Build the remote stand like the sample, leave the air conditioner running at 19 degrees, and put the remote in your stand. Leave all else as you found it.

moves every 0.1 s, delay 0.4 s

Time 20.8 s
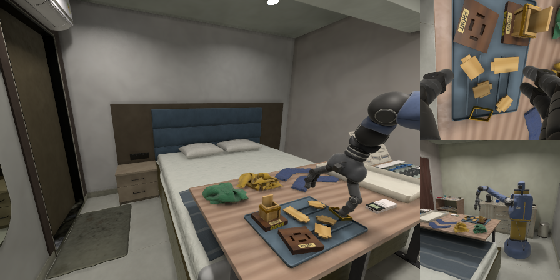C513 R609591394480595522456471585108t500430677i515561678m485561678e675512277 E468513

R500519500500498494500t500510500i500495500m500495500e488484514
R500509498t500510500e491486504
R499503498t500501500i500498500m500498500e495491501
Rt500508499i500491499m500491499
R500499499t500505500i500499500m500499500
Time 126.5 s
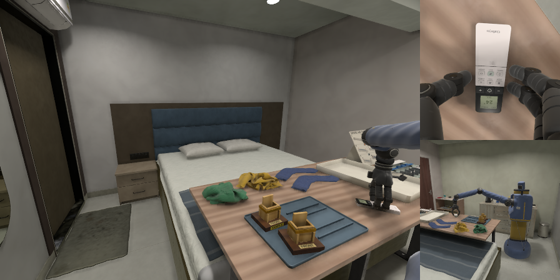C513 R705624440501600498455499411061t500457676i515541678m485541678e648517343 E468513

R483494488492500505500e472500529
R483494488492499505500
R487498491494499504500
R493505495
R498507497
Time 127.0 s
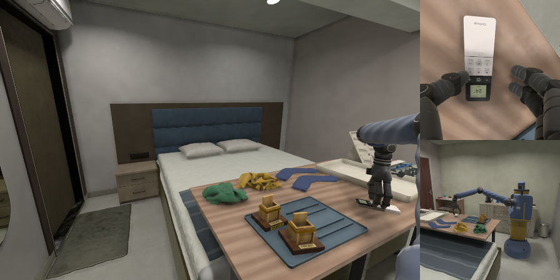C513 R700619436495599489456488411065t500455676i515543678m485543678e641514350 E468513

R500505497
R499500497t500499501
R498494497
R497491494
R494492488
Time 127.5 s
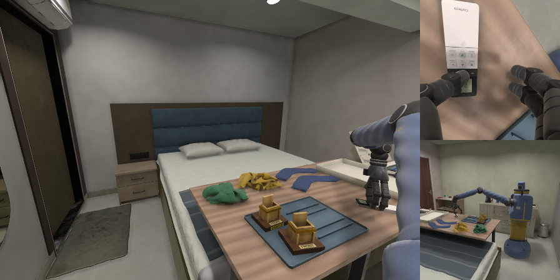C513 R695620433491598481457479412065t500455676i515543678m485543678e634513356 E468513

R493498486
R496505491e502503501
R499508497e497508508
R499506499e496509510
R499501498
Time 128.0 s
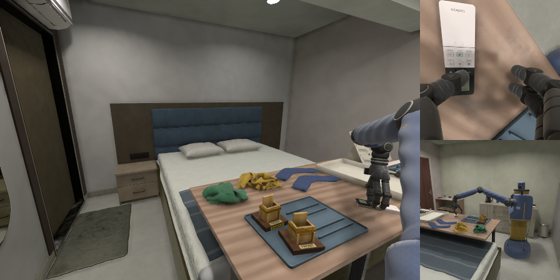C513 R694618431491598481457479412066t500454677i515543678m485543678e636510352 E468513

R499494497
R499494498499500501500
R499500498
R498505498
R499505498
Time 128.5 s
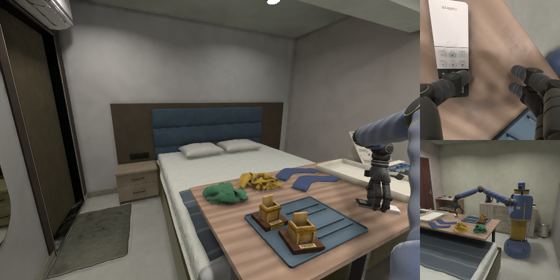C513 R693620429491598481457479412064t500456676i515543678m485543678e637508350 E468513

R499501498
R499494498
hold
R498500498
R499505497
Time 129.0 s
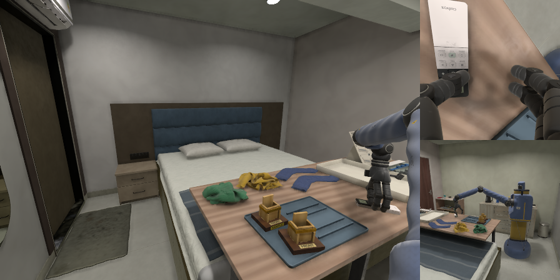C513 R693620429491598481457479412065t500455676i515543678m485543678e637508351 E468513

R499505498
R499501498
R499494498
hold
R499500498
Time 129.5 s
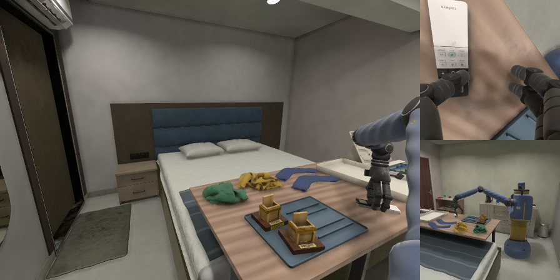C513 R693619429490598481457478412065t500455676i515543678m485543678e636508351 E468513

R499505497
R499505497
R499501497
R499495498
R499494498
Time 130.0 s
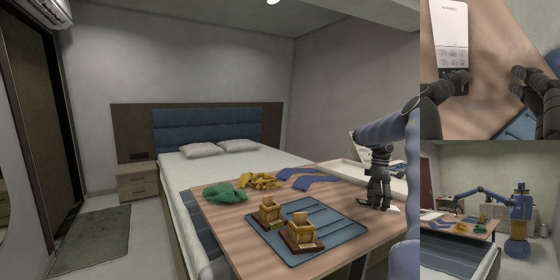C513 R693619429490598480457478412066t500455677i515543678m485543678e636508351 E468513

R499500498
R499505498
R499505498
R499501497
R499494497
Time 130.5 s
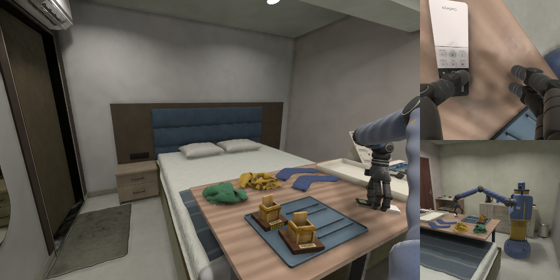C513 R693619429490598481457478412066t500455677i515543678m485543678e636507351 E468513

R498492504501502499500
R496495515504506497500
R496499521507509496500
R496501524508510495500
R496501525508510495500
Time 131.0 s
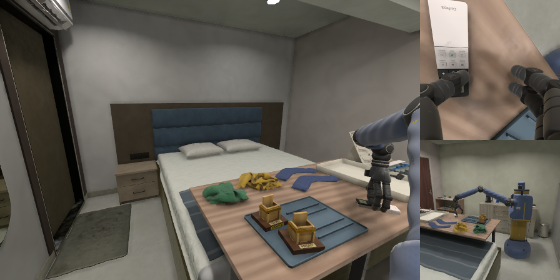C513 R693619429490598481457479412065t500455676i515543678m485543678e636508351 E468513

R495502525508510495500
R497501519507507496500
R498499508504503498500
hold
hold
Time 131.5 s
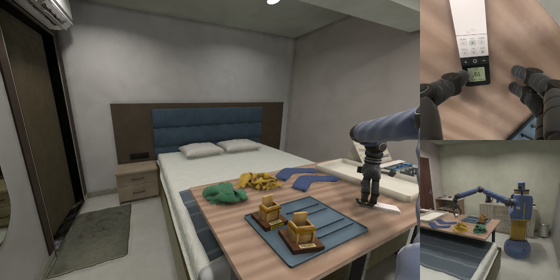C513 R691619441496600493443491418066t500454677i515543678m485543678e641510348 E468513

R499498498
hold
hold
hold
hold
